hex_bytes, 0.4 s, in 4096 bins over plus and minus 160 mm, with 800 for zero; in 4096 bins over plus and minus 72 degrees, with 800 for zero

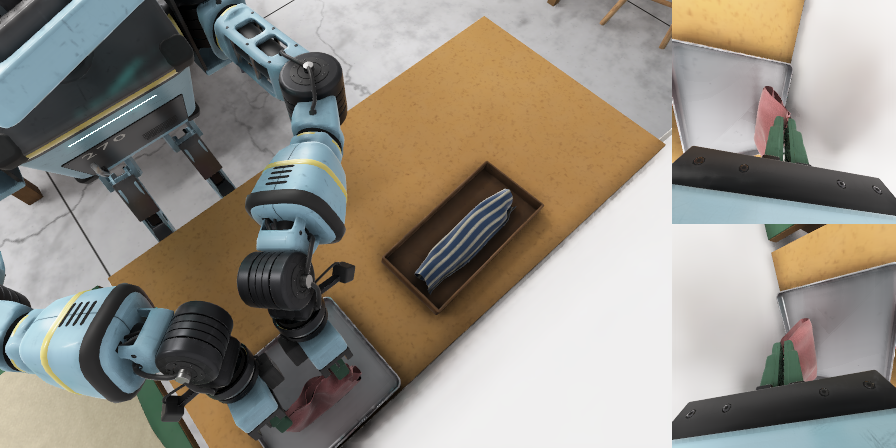R -107 646 -26, 34 84 -41, -53 54 66, 3. L -25 649 44, 32 85 -42, 53 -52 -67, 4. Base. Camera 796, -4 92 39, 100 4 0

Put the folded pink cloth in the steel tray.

800774A178418047FDF2D81688AA177C58087FCFFF800800800
